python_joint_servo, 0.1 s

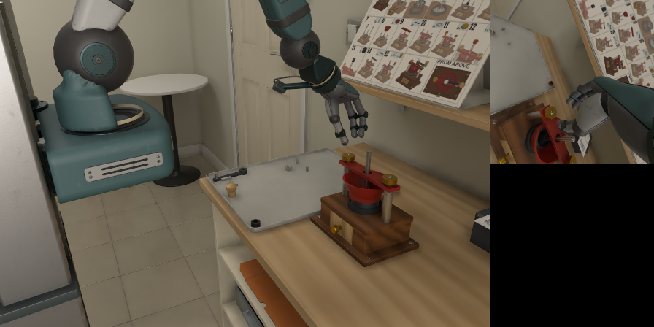R joints 4 27 129 -19 -26, 552 -39 218, 12 -28 -95, 96 28 4, 36, tips 15 21 124, 24 72 125, 7 73 125. Torso joints 736. Base. Camera -37 -667 525, 42 81 -40, 88 -48 -4
arm.servo_j([0.077, 0.466, 2.260, -0.326, -0.457])
arm.gripper.move(0.036)
arm.move_thumb(0.015, 0.021, 0.124)
arm.move_index(0.024, 0.072, 0.125)
arm.move_middle(0.007, 0.073, 0.125)
torso.move(0.736)
base.move(0.000, 0.000, 0.000)

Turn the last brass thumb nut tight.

arm.servo_j([0.060, 0.557, 2.249, -0.406, -0.494])
arm.move_thumb(0.014, 0.021, 0.125)
arm.move_index(0.024, 0.073, 0.126)
